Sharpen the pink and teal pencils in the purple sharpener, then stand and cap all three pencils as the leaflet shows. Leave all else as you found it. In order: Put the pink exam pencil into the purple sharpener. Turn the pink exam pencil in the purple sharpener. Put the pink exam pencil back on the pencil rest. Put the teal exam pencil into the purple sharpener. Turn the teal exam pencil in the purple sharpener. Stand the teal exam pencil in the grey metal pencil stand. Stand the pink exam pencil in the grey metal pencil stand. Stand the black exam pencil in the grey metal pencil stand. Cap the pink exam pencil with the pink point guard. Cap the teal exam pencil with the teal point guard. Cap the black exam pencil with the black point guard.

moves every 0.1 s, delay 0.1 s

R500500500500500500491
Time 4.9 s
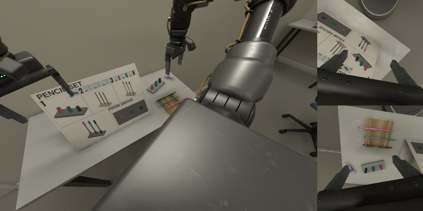C552 R523584379500600500439500421110e578500354 L425560294500600500439500421110e433472226 E448552

R498499502501500501500
R494499504502500502469e498496498
R488498509503500504500e497496499
R482497514505500506468
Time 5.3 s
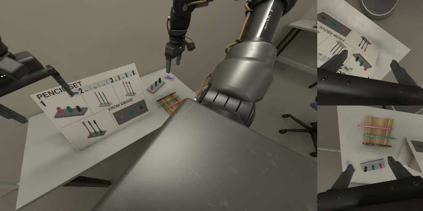C552 R521583380498600501439500420080e578499354 L425560294500600500439500421110e433472226 E448552

R477496518506500508500
R475496519507500509468
R474496519507500509500
R475496519507500509483
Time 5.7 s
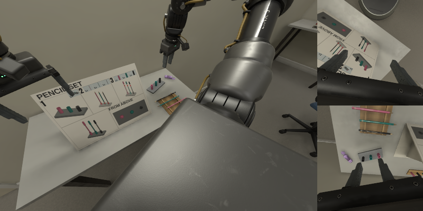C552 R512582387488599510439500421034e576500355 L425560294500600500439500421110e433472226 E448552

R479496516506500508500
R485497511504500506500
R491498506
R497499503501500501500
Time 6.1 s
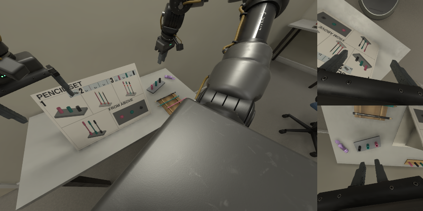C552 R505581392479596516439500421023e576502357 L425560294500600500439500421110e433472226 E448552

hold
hold
hold
B500500498
B500500492
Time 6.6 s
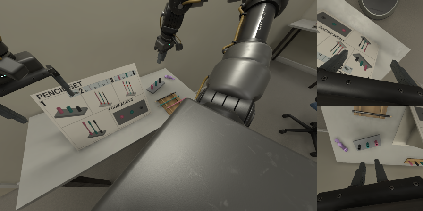C552 R504581393478596516439500421023e575502357 L425560294500600500439500421110e433472226 E448552

B500500485
B500500477
B500500469
R501500500 B500500461
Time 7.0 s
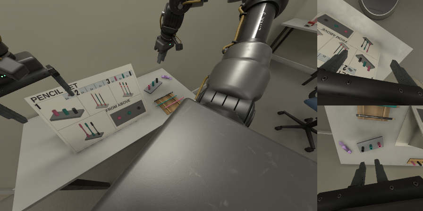C552 R504581393478596516439500421023e576502357 L425560294500600500439500421110e433472227 E448552

B500500455
L501500500 B500500449
R501500499 B500500443
B500500438
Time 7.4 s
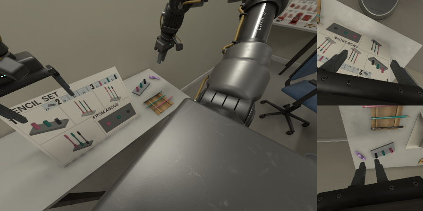C552 R505581393478596516439500421023e576502357 L425560294500600500439500421110e433472226 E448552

R501499500 L501499500 B500500433
R501499500 B500500428
B500500425
L500500500 B500500421
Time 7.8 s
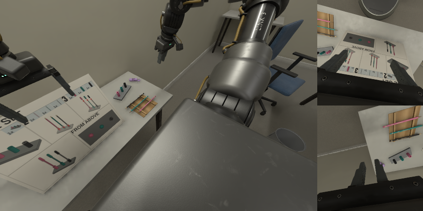C552 R505581393478596516439500421023e576502357 L425560295500600500439500421110e433472226 E448552

B500500420
B500500418
B500500415
B500500417
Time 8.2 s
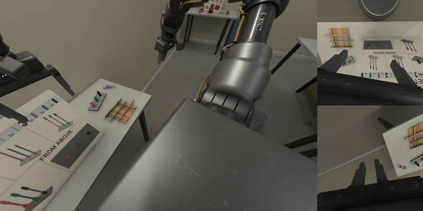C552 R505581393478596516439500421023e576502357 L425560295500600500439500421110e434472227 E448552

B500500416
B500500417
B500500421
B500500423
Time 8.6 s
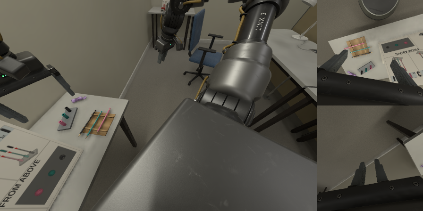C552 R505581393478596516439500421023e576502357 L425560295500600500439500421110e433472227 E448552

B500500425
B500500430
B500500434
B500500440
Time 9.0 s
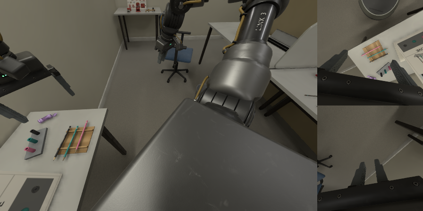C552 R505581393478596516439500420023e576502357 L425560295500600500439500421110e433472227 E448552

B500500444
B500500452
L499500499 B500500458
R499500500 B500500465
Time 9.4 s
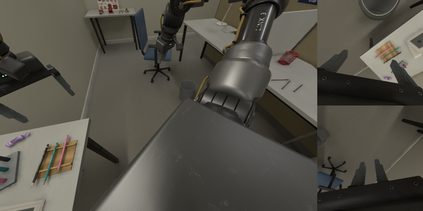C552 R505581393478596516439500420023e576502357 L425560295500600500439500421110e433472227 E448552

B500500473
R498499499 L499500499 B500500480
B500500488
R498500499 L499500499
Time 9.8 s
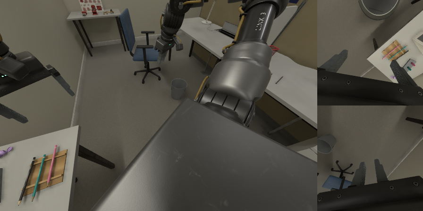C552 R505581393478596516439500421023e576502357 L425560295500600500439500421110e433472226 E448552

B508500506
R499500500 B521500520
B535501534
R493502503 L493503502 B546502545
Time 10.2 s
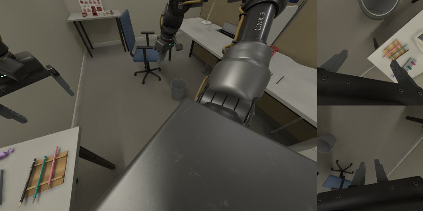C552 R504580393478596517439500420023e573502358 L424559295499600500439500421110e431472227 E448552

B554503552
B558503555
B559503555
B555503551
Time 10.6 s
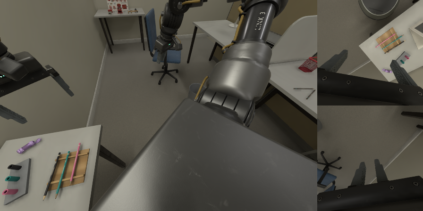C552 R504581393478596516439500420023e575502357 L424560294500600500439500421110e433472226 E448552

B548502546
B538501535
B525501523
R504498497 B511500511
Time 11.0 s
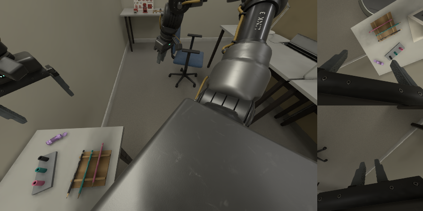C552 R504581393479596516439500421023e576502356 L425560294501600500439500421110e434472226 E448552

R505498498 L505498498
hold
hold
hold
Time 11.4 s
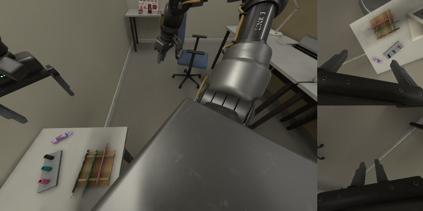C552 R504581393478596517439500421023e575502357 L425560294500600500439500421110e433472227 E448552

hold
R500500499
L501499499
hold
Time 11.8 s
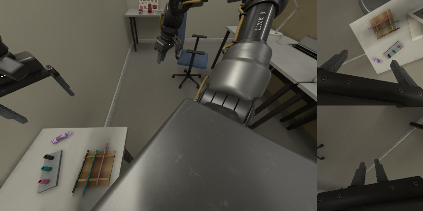C552 R504581393478596516439500421023e576502357 L425560294500600500439500421110e434472226 E448552

hold
hold
E507500
E528500
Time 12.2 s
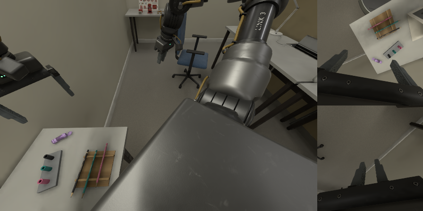C552 R504581393478596516439500421023e575502357 L425560294500600500439500421110e433472226 E448552

E559500
E592500
E620499
E639499
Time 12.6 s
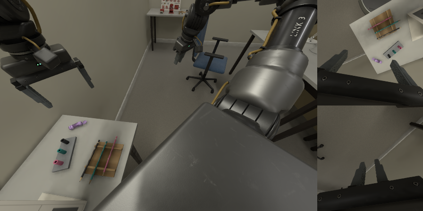C552 R538581389482596521424500435023e600502340 L439560309500600500424500435110e434472241 E460552

E646499
E641500
E624500
E596500
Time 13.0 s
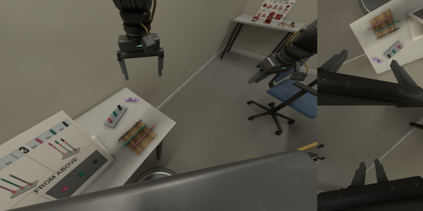C552 R623581341497596527401500490023e645502265 L496560331500600500401500490110e453472278 E494552

E560500
hold
hold
hold
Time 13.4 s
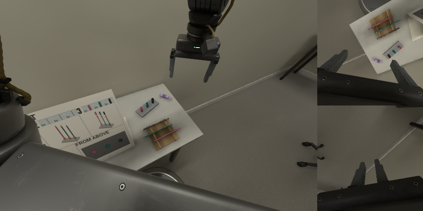C552 R653581296506596527403500523023e649502216 L530560328500600500403500523110e472472292 E514552

hold
hold
hold
R496500501503497504500 L501501504499497498500
R491500502507494508500 L501504510498494495460
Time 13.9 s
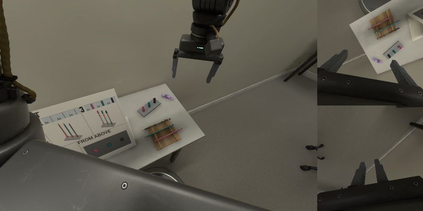C552 R653581294506596527403500524023e649502214 L531560327500600500403500524110e472472292 E514552

R481501504513489515500 L503509522497489492460
R472501506518485519500 L504513532496486490460
R469501507518484518500 L504516535496484490500
R470501507516486514500e514559480 L503516534496485491460
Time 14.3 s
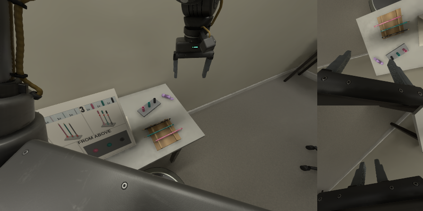C552 R645581295481588543403476506023e655517204 L532564337511599496401512508087e468476302 E514552

R471500506515487511500e507543484 L501516531496487493466
R468500506516487510500e500522482 L500517532496486494500
R460501506519484510500e496505480 L499523537495482494500
R453502505522482510500 L498529543494478494500
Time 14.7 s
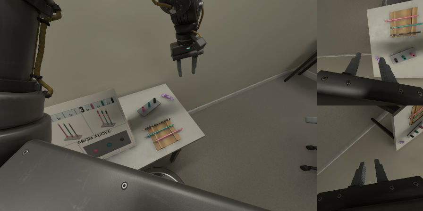C552 R633581298459573555409463481023e658534197 L533571350522597494403521488046e464484313 E514552

R443503507525480509500 L495537547493474496500e494542537
R436504507528479507500 L493545547492471499500e497551537
R431506507529479503500 L488553540492468503500e503553533
R431507506529480499500 L484559532493466508500e508552526
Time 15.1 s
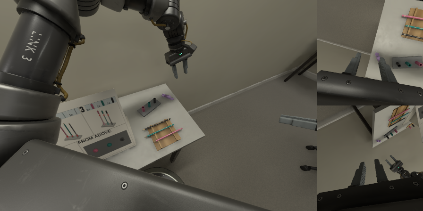C552 R610583300436547561423467445023e658537193 L531586368528596493415521452046e462500327 E514552

R431509506526481495500 L481562520495467512500e512549520
R432512506524483492500 L480562509498469515500e516545514
R431515505521483489500 L482556501500474515500
R432517504519483486500 L485547497502479514500
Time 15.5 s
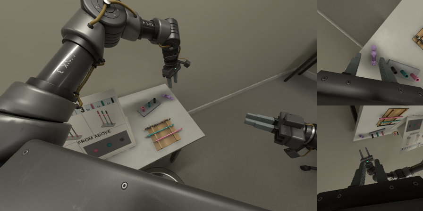C552 R582587303424531556440497420023e661552203 L523611375514599496442505418046e466520336 E514552

R434518504516483483500 L490532496502486511500e516523501
R433520504514483481500e488548576 L494521496501492507500e512518502
R434523505510482478500e480536590 L497510498501496504500e506510500
R435526504507480476500e467524604 L499504500
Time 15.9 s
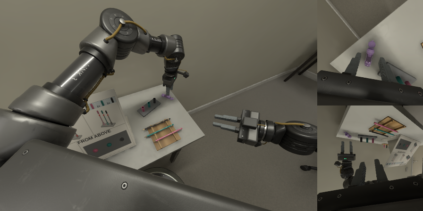C552 R555595304419538545463526411023e659574227 L519623374502600499457500410046e471530337 E514552

R437528503502478474500e455507614
R440531501498477472500
R445533501493477470500
R451534499489477470500e418466597
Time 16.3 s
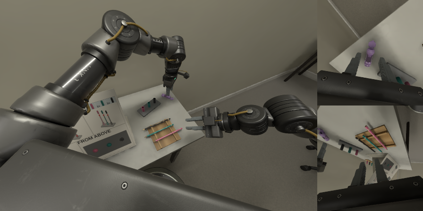C552 R528608305430569518508533406023e634577281 L520623374501600500458500409046e473531337 E514552

R460532497486478472500e421454577
R471529496484480475500e428448557
R484522497486485481500e445460536
R492515498490491488500e464473520
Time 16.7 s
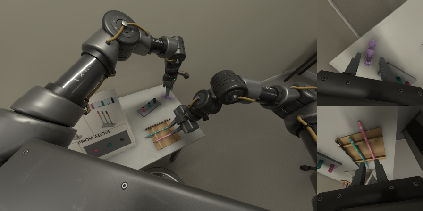C552 R517619304454588489539509408023e612563302 L520624374501600500458500409046e473531337 E514552

R497508498495496494500
hold
hold
hold
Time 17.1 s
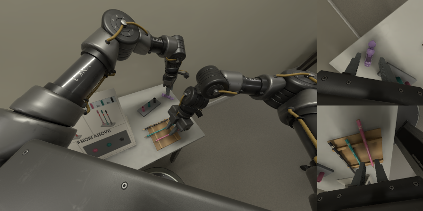C552 R515622304462591481545500411023e601555307 L520623374501600500458500409046e473530337 E514552

hold
R500505500500499500500 L500505499
R500510500 L500510499
R500517500 L499519499
R500521501 L499524500
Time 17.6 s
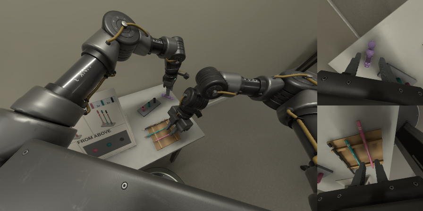C552 R515623304462591481545500411023e601557307 L520625373501600500458500409046e473532337 E514552

R500522501 L500524500499500499500
R500519500 L500521500
R500513500 L500514500
R500507500 L500509500
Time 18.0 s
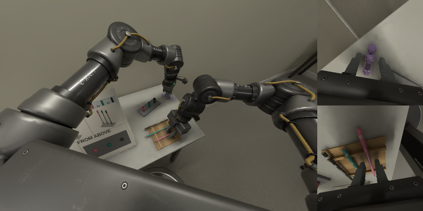C552 R515632304462591481546500411023e601563307 L519634373502600499458499409046e473538338 E514552

R500503500
hold
hold
R500500500500500500476 L500500499500500500460
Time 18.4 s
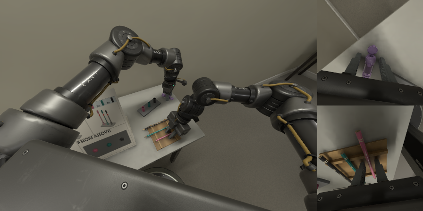C552 R515634304462591481545500411023e601564307 L520636374502600499458500409046e473540338 E514552

L500500499500500500460
L500500500500500500460
L500499500500500500460
L500499500500500500471
hold
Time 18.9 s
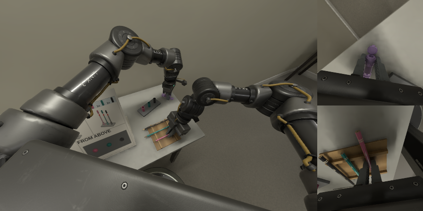C552 R515634304462591481545500411006e601564307 L520636373502600499458500409024e473540338 E514552

L500500500
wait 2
R500496500 L500496500
R500491500501499500500 L500492500501500500500
R501484500502497501500 L500484501503500499500
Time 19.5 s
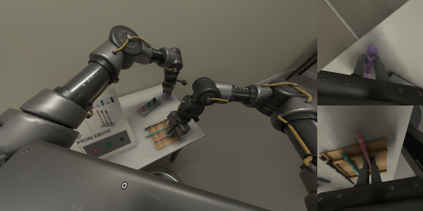C552 R515633304462591481545500411006e601564307 L520635373502600499458500409024e473539338 E514552

R501477500503494503500 L502478503505500497500
R503470502506487507500 L506472508512502492500
R505466504510480511500 L510469512519504487500
R509465505514473515500e528480489 L516467517526506482500
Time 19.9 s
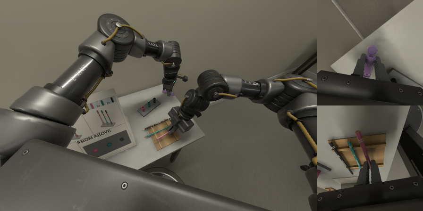C552 R516623305459589482556509418006e603559306 L521626376508599510457513411024e468533339 E514552

R512466506517469517500e532483485 L522467519530508478500
R515467507519468518500 L528468516530512475500
R517470508520468518500 L531471509527515474500
R518471509522469518500 L533475496519519474500
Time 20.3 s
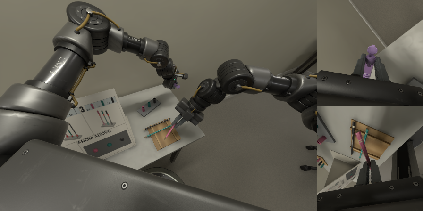C552 R521610307447583482578540452006e615553301 L530614382539581543457558430024e451527341 E514552

R518472509523470518500 L533479482510523475500
R518473508525471518500 L530483465497524477500
R518474508526472518500 L526488451485524479500
R519475508527473517500 L520493444474520483500e482522502
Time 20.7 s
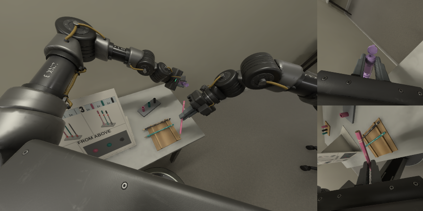C552 R528599311434573483574567502006e628551292 L543606373574559533462576447024e437535343 E514552

R519476508528474517500 L513497444467516488500e488519501
R519476509530475517500 L508498449464512491500e492520501
R519477509530476517500 L504498457464508494500
R519477509531477517500 L502498470471505496500
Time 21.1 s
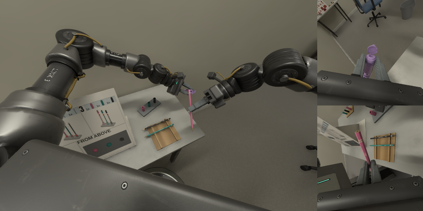C552 R536589314424563485548571552006e637550284 L548603352586550493462555425024e431543344 E514552

R519478509532479517500 L500499483480503498500
R518479509533480516500 L500500492490502499500
R518479509534481516500e512498484
R518480510535482516500e510498485 L500500499499500500500
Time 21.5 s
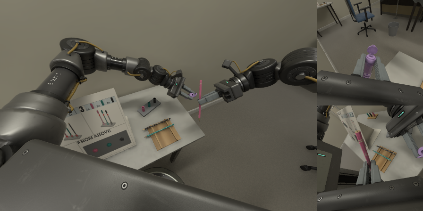C552 R543580318415551486513546588006e643550276 L548603346587545479460537416024e430549344 E514552

R518481511536484516500e511500486
R516484511536486516500 L500501500
R514485512537487516500
R512490514537488515500
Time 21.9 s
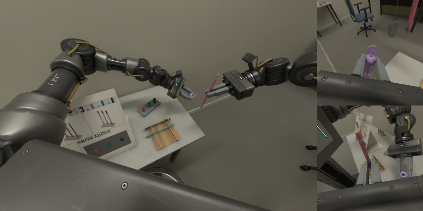C552 R550574322408537489487498599006e647550271 L548604346587545479461536415024e430549344 E514552

R509495515536490514500
R504503516530492512500
R499510515523495509500
R496516514514497505500
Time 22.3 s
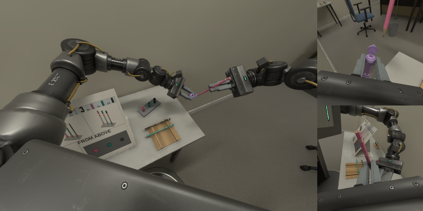C552 R553573328404524490479453585006e647553270 L548604346587545479461536415024e430549344 E514552

R494518512
R494514509
R496509506
R499505503
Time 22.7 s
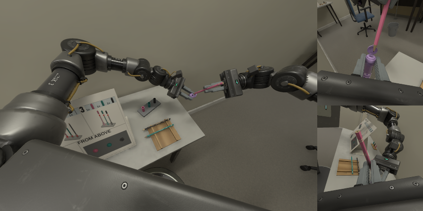C552 R551579333403522490479445581006e645557274 L548604346587545479461536415024e430549344 E514552

hold
hold
hold
R501500499
R502501499501500500500
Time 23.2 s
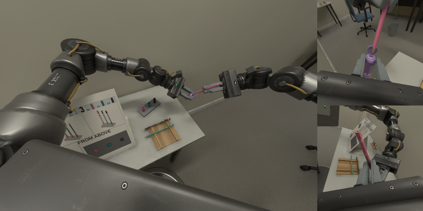C552 R551580333403522490479445581006e644557275 L548604346587545479461536415024e430549344 E514552

R504502498
R506502498
R506502498
R504501499
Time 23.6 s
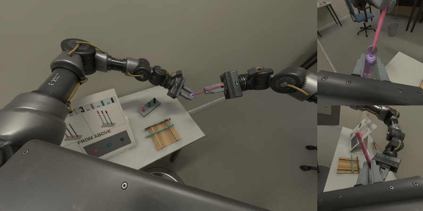C552 R553580333403522491479444580006e645557274 L548604346587545479461536415024e430549344 E514552

R501501499
R499501500
R498501501
R497501502
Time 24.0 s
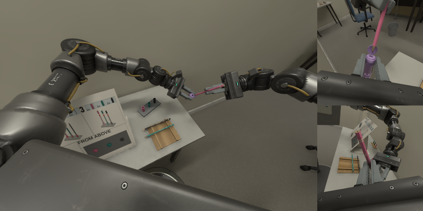C552 R553581333403522490479444580006e645557273 L548604346587545479461536415024e430549344 E514552

R497501502
R497502502
hold
hold
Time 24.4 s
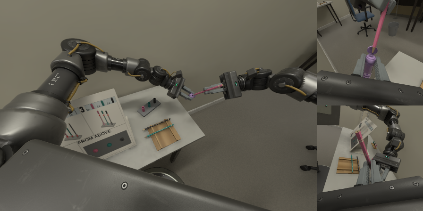C552 R552581333403522490479444580006e644558274 L548604346587545479461536415024e430549344 E514552

hold
hold
hold
hold
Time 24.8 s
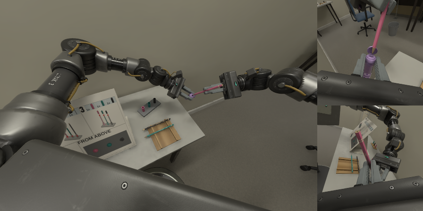C552 R552581333403521490479444580006e644558274 L548604346587545479461536415024e430549344 E514552

hold
R500503501
R501505502
R501507503
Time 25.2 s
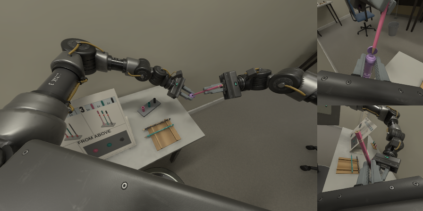C552 R552581333403521490479444580006e644558274 L548604346587545479461536415024e430549344 E514552

R500508504
R498506503
R498507503
R500500500500500500500 L500500500500500500500
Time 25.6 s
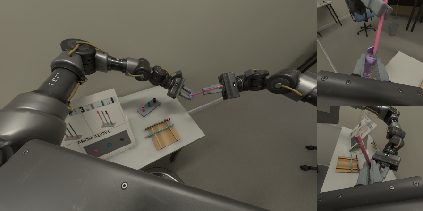C552 R552583334403521490479444580005e644558275 L548604346587545479461536415024e430549344 E514552

hold
R500499500500501499500
hold
hold
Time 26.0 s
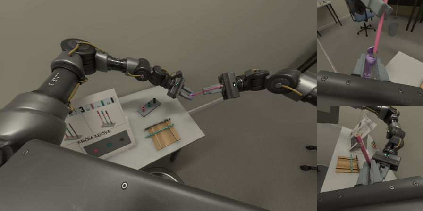C552 R552583335403521490480444580005e643558275 L548604346587545479461536416024e430549344 E514552

R500500500
hold
R500499500
R500499500
R500498500500500499500
R500498499
